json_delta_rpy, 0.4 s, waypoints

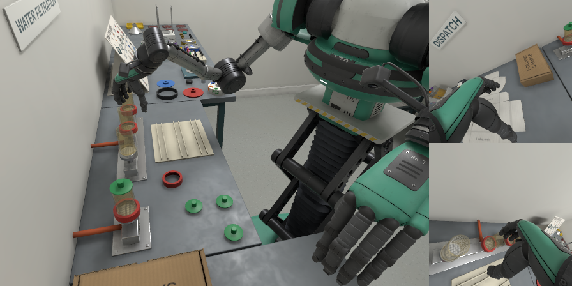R 502 -384 193, -6 -7 -100, 49 -87 3, 72, tips 15 3 124, 21 90 125, 4 90 126, -13 91 122, -27 89 109. L 440 270 287, 1 0 -100, -100 0 -1, 96, tips 15 12 123, 21 -106 124, 4 -106 125, -13 -107 122, -28 -104 102. Camera 714 330 585, -48 -64 -60, -82 57 3

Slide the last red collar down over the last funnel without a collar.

{"right": {"position": {"x": -16.9, "y": 96.1, "z": -10.2}, "rotation": {"roll": 0.1, "pitch": 0.7, "yaw": 30.8}, "thumb": {"thumb_x": 0.1, "thumb_y": -0.1, "thumb_z": 0.0}, "index": {"index_x": 0.4, "index_y": -0.7, "index_z": 0.0}, "middle": {"middle_x": 0.0, "middle_y": 0.2, "middle_z": 0.0}, "ring": {"ring_x": 0.0, "ring_y": 0.2, "ring_z": 0.0}, "little": {"little_x": -0.6, "little_y": 2.7, "little_z": -0.9}}, "left": {"position": {"x": 0.2, "y": -0.1, "z": 0.0}}}
